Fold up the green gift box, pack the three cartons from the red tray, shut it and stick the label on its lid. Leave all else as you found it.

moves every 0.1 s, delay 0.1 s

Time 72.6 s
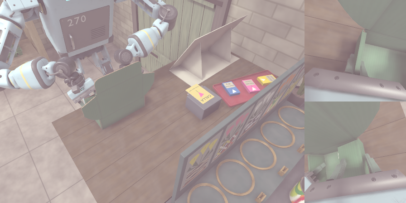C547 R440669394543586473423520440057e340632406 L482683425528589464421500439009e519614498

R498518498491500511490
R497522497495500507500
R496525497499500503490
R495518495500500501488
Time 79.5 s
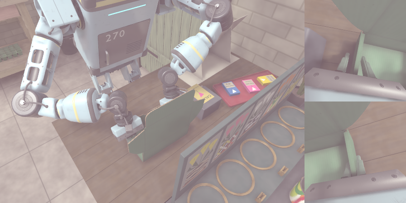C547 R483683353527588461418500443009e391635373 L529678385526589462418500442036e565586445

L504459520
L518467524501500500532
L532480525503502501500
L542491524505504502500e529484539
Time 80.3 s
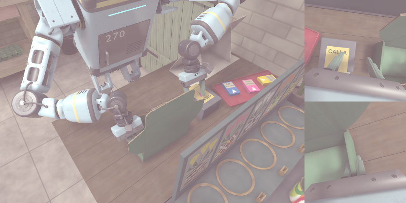C547 R483683353527588462418500443009e391635373 L550659404521592468414502449068e584569469

L547499523506506502500e520513549
L547499523506506502500
L547499524506506502500
R501500499 L546499523505506502500e508508539
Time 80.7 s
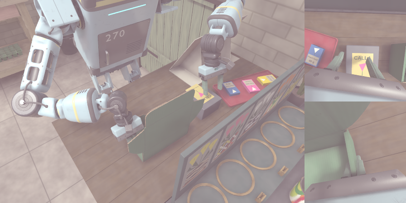C547 R483683353527588462418500443009e391635373 L570659413515595474410503457068e593573490

L544503526505506503500e506513536
L542508529506506503500e504512533
R500500500 L537514532505506502500e502510529
L532521535505506502500
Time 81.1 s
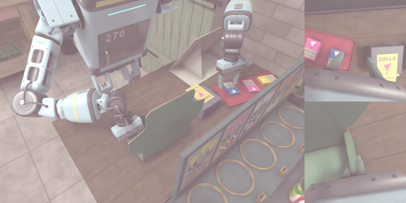C547 R483683353527588462418500443009e391635373 L587659423510597480407502464068e596577505

L529525536505507503500
L525524533505506503500e499516523
L515516522503504502500
hold
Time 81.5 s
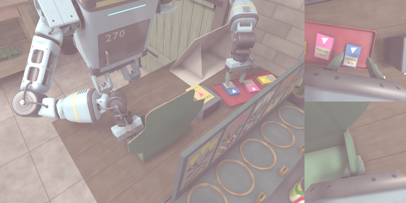C547 R483683353527588461418500443009e391635373 L602670439503599487403500474068e596583516

hold
hold
hold
L500500500
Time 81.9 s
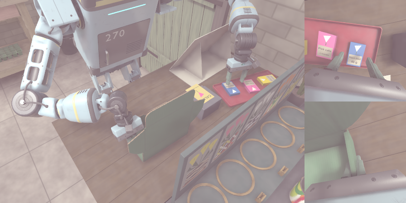C547 R483683353527588462418500443009e391635373 L604671441503599488403500476068e596584517

hold
L499499500
hold
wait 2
L498514501
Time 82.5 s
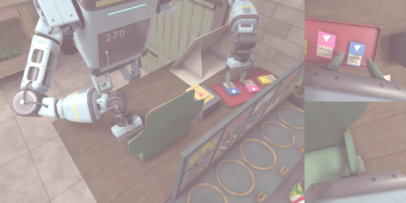C547 R483683353527588461418500443009e391635373 L603671441503599488403500476068e596584517

L495526502
L496528502
L499520500
L500513500
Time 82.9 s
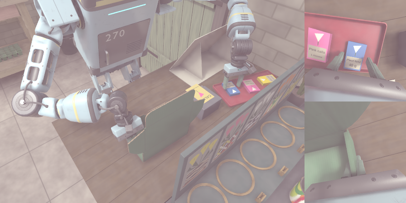C547 R483683353527588462418500443009e391635373 L602680441503599488403500476068e596587515

L500507500
hold
L500501501
L500501501500500500485
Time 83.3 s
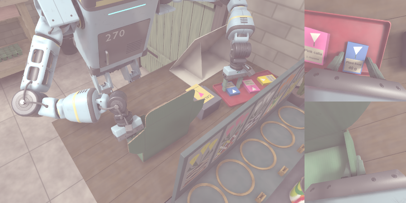C547 R483683353527588461418500443009e391635373 L602683441503599488403500476068e596589514

hold
hold
hold
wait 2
L498478496
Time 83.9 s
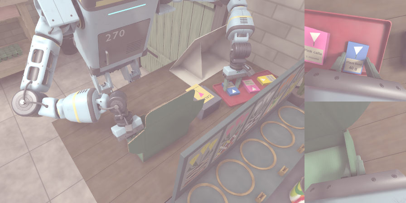C547 R483683353527588462418500443009e391635373 L602683442503599488403500476055e596589514

L495458491500499500500
L488453481500497500500
L482460473501495500500e501482482
L478465467501494500500e501483474
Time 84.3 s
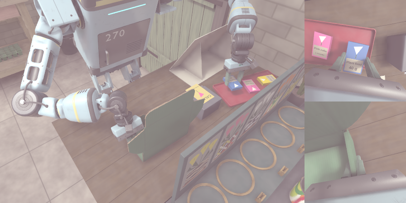C547 R483683353527588461418500443009e391635373 L598667436503599488404500473055e596585515

L476470465500494500500e499485470
L470477466500495500500e498489468
L464485467500495500500e496489464
L457497471500495500500e495495463
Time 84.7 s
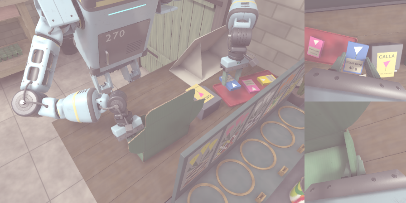C547 R483683353527588461418500443009e391635373 L587656422504599489406500465055e596578502

L456498471500495500500e492494461
L454502473500495501500
L455502473500494500500
L455503474500494500500
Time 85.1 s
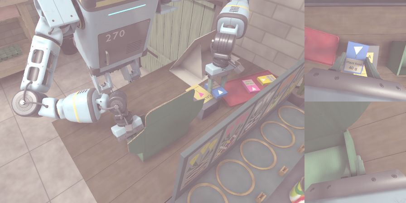C547 R483683353527588462418500443009e391635373 L567655410505599489409500458055e592576485

L455501473499495500500
L454501473499495501500e479500458
L455501473500495501500e477499460
L455502473500495500500e473501459
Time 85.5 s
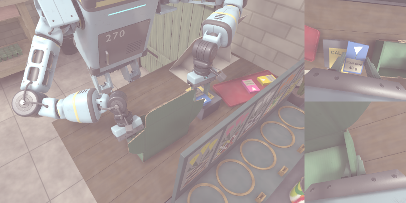C547 R483683353526588462418500443009e391635373 L548656399506599490413500450055e585576468

L455502473500495500500e471503461
L455502473499495500500e469504463
L455501473499496500500
L455502473
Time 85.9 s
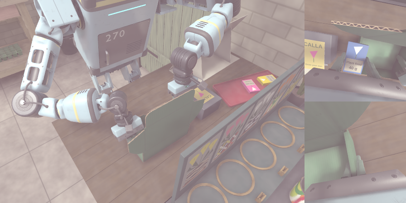C547 R483683353526588462418500443009e391635373 L528657388507599490417500444055e572577451

L457506474
L466521479
L478536485
L490546491
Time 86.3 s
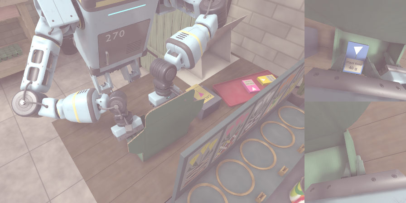C547 R483683353527588461418500443009e391635373 L512663378507599490418500443055e557582439

L498548496
L501537499
L501521500
L501511500
